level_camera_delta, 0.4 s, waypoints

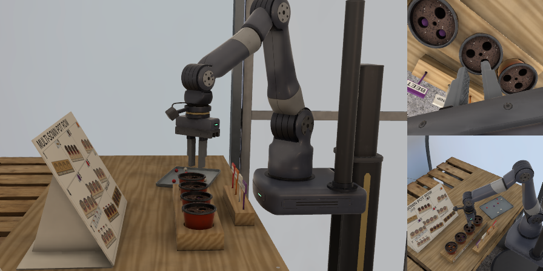R -13 302 1276, 0 100 -1, -84 0 54, 20. Base. Camera 447, 0 18 98, 100 -2 0

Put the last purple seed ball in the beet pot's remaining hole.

R484500643500542500500 B500500500
